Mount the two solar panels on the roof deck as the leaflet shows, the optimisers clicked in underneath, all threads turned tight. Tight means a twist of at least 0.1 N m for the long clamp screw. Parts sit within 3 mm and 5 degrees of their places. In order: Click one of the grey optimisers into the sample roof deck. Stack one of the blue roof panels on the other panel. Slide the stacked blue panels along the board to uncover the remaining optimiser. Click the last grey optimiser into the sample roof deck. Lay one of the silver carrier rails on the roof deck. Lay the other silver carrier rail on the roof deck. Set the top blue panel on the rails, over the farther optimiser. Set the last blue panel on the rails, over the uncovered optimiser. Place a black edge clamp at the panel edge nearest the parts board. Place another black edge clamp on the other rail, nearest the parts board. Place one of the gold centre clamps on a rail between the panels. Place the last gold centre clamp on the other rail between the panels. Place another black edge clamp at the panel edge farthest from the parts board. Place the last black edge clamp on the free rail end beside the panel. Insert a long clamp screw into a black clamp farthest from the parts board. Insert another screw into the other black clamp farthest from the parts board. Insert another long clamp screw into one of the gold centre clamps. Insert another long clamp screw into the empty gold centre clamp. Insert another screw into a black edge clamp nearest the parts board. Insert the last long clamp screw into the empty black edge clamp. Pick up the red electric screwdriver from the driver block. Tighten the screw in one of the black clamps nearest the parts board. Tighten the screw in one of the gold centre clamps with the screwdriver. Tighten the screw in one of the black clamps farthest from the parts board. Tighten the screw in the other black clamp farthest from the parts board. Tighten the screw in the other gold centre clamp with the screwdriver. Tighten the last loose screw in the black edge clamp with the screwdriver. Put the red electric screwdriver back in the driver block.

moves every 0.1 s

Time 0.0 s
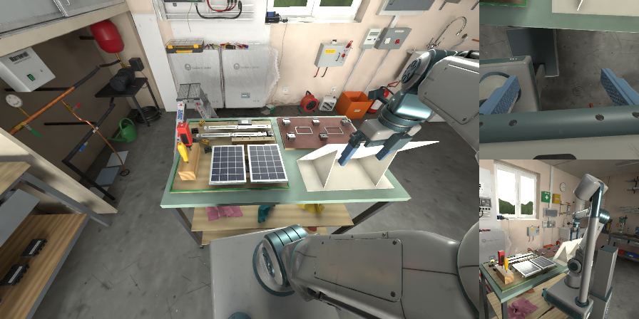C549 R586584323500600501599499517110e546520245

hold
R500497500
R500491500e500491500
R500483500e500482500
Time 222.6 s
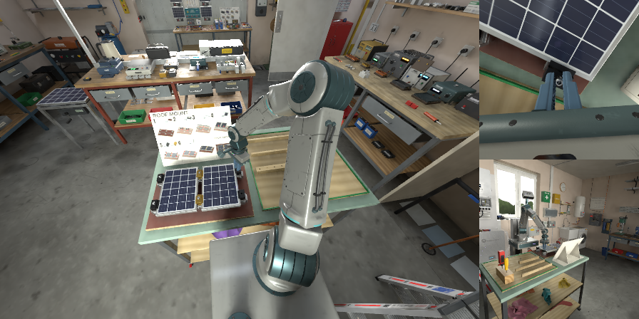C549 R496657372496600499436499577010e540535327

R500504499
R500502499
hold
hold
R500500500500500500500
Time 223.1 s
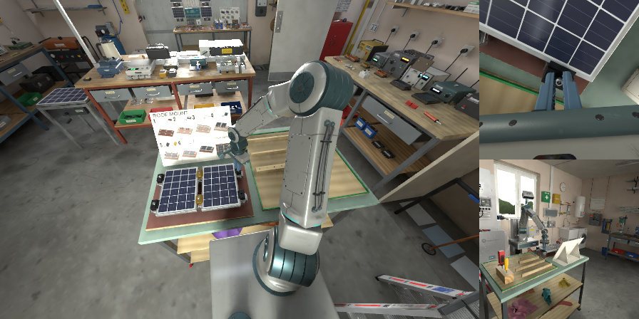C549 R496658373496600500436498577010e540536327

hold
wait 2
R500500500500500500514
hold
hold
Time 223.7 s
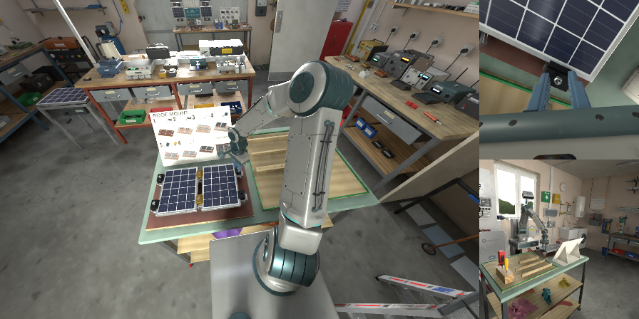C549 R496658373497600500436498577024e539536327

hold
R501496500
R502487500499500500500
R508481501
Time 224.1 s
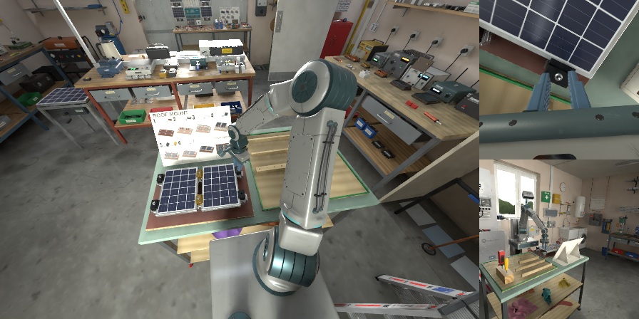C549 R497654372496600499436499577024e540535326

R520480504
R535486508
R552496512500500499500
R563505515
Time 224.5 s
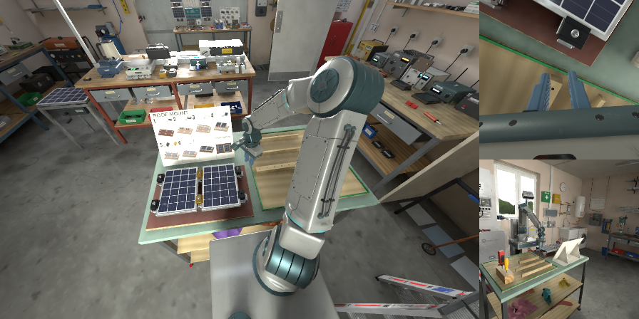C549 R514650377497600499436499577024e547532321

R567508515
R567508515501500499503
R566508514
R566508515
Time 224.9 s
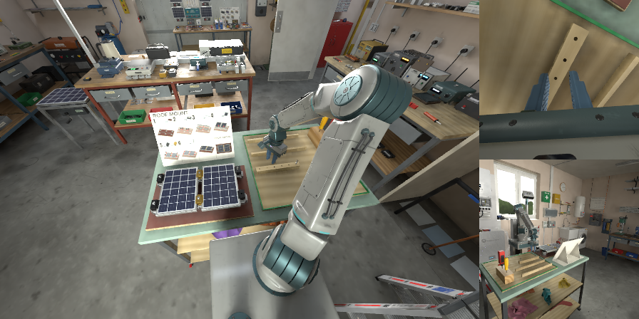C549 R539653382498600500436499577027e560535320

R567509515500500499500
R565508515
R560507513
R551506511500500499504
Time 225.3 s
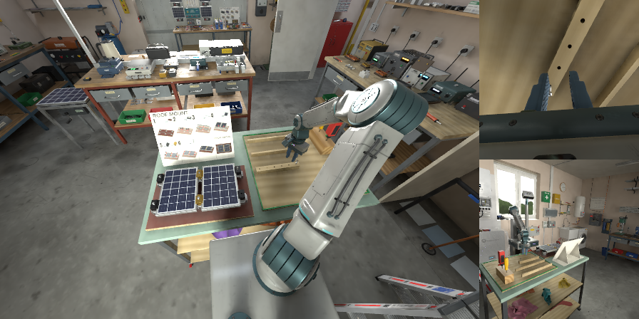C549 R570657389499600500436500577027e573542320

R538505508
R524503506
R511501503
hold
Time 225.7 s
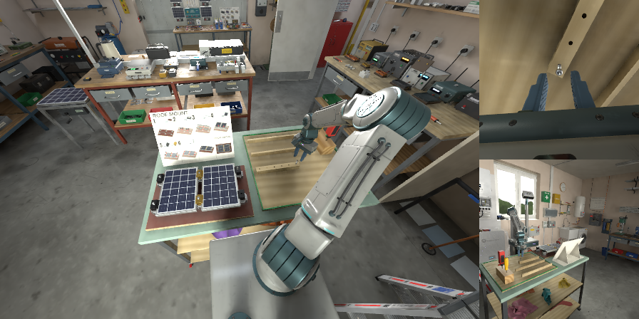C549 R578658391499600499436500577031e578546321

hold
hold
hold
R499507500
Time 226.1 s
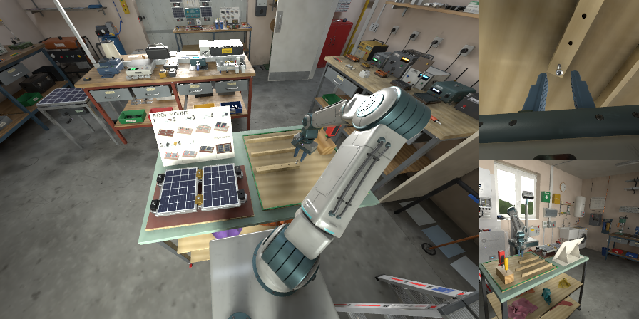C549 R578658391500600500436500577031e578546321

R499515500500500500494
R500517501
R500514500
R500509499
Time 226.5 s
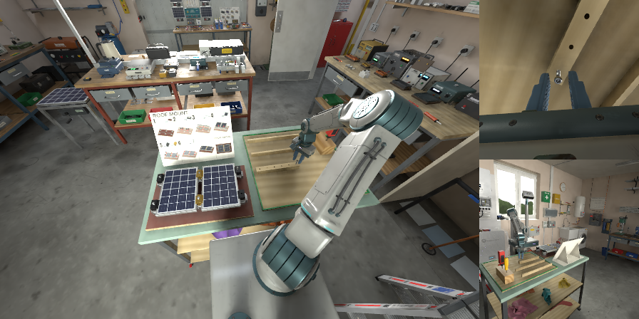C549 R578665391500600499436500577025e579549324

R500504500
hold
hold
R500500500500500500476
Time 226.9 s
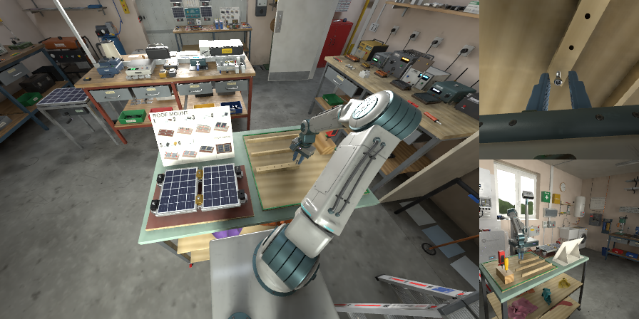C549 R578665391500600500436500577025e579550324

hold
hold
hold
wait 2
R500489500
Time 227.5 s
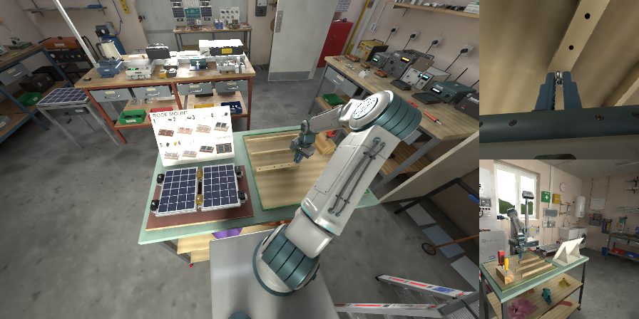C549 R578665391500600499436500577010e579550324

R500477499
R496468496
R488467492
R472474482500500500500
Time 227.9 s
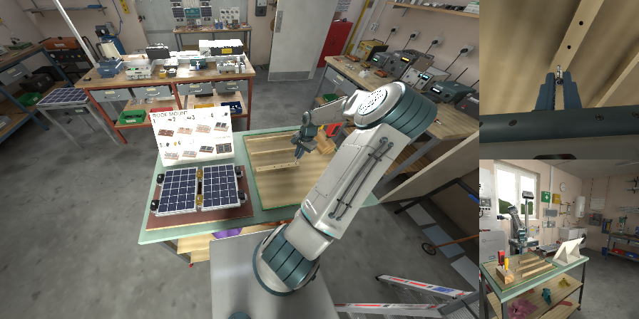C549 R575652389500600500436500577010e576543319

R457484471
R449489465
R448490464
R448490464
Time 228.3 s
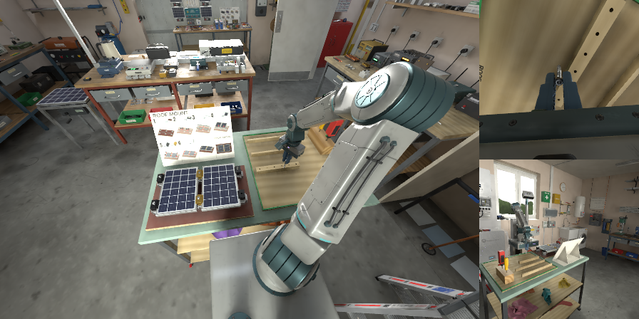C549 R556648376500600500436500577010e564531310

R448489464
R447489464
R447490464
R448490465500500500500
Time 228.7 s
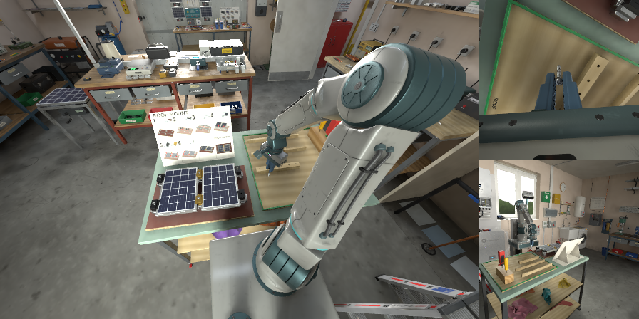C549 R531643359500600500436500577010e550522300

R448489465
R448489464
R449490465
R454493470
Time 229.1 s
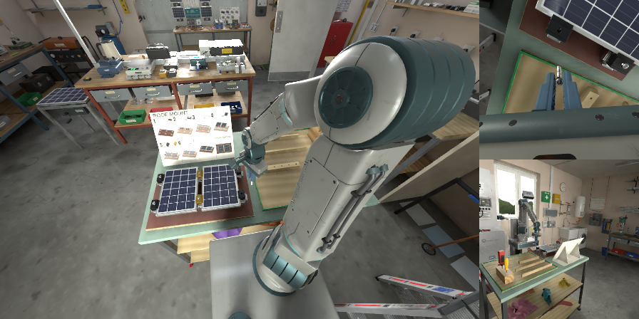C549 R510639343501600501436500577010e536517288

R462498476
R476506485
R489512494
R497509499e509503515
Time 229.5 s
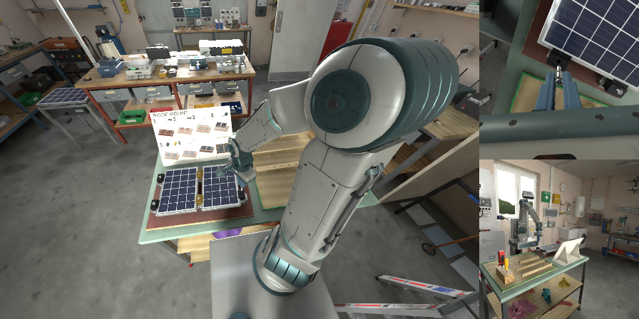C549 R501641338500600500436500577010e533517288

Re506501507
hold
hold
R500506499499500501500
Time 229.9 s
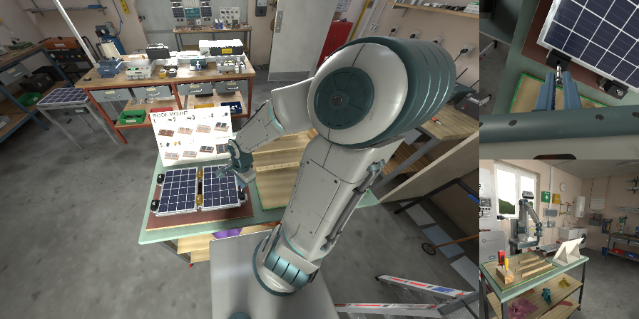C549 R501642338500600500436500577010e534517290

R500512498499500503500
R501512499
R501510500
R500511500
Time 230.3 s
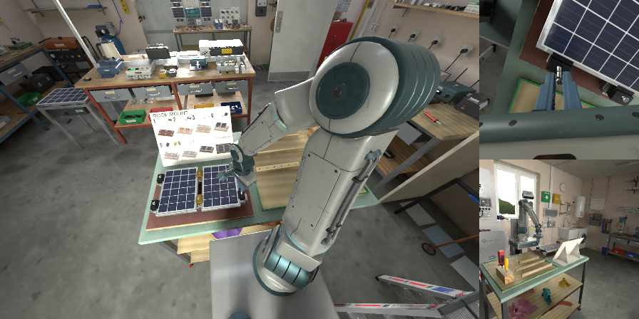C549 R501646337497600499436499577010e537519295

R500514500
R500517500
R500519500
R500517500
